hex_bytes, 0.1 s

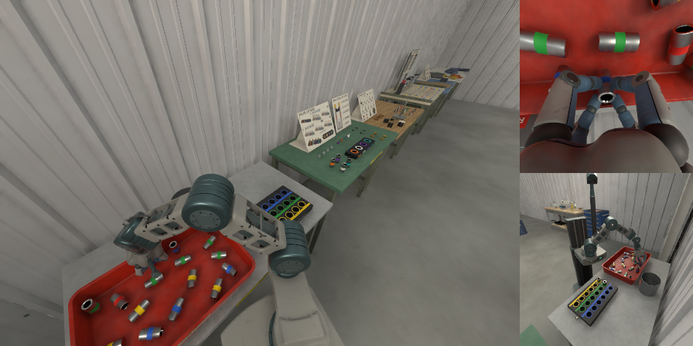R -427 682 319, -30 93 20, -95 -31 2, 27, tips 0 -23 156, 22 0 157, 0 23 157, -23 0 157. Base. Camera 1560, 0 63 78, 100 0 0

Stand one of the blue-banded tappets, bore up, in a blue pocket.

7E382F76E800800800EC980081E7EE7E68007F38007E67F381A8007F3800800800
